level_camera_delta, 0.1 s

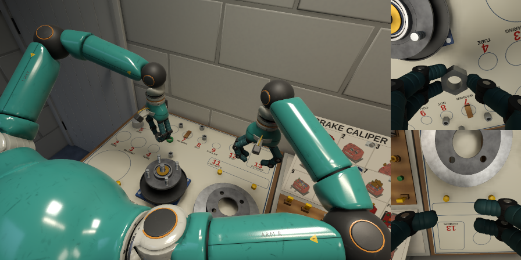R 199 500 416, 0 100 -1, -91 0 41, 37, tips 0 -28 130, 12 26 131, -12 26 131. L -108 539 562, -1 100 0, -71 -1 71, 23, tips 0 20 145, 12 -19 146, -12 -21 147. Base. Camera 710, 3 67 74, 100 -5 0

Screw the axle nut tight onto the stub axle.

R500500500500500500501t500500500i500500500m500501500 L512500445500500500485t500491497i500505498m500510497 B500500500
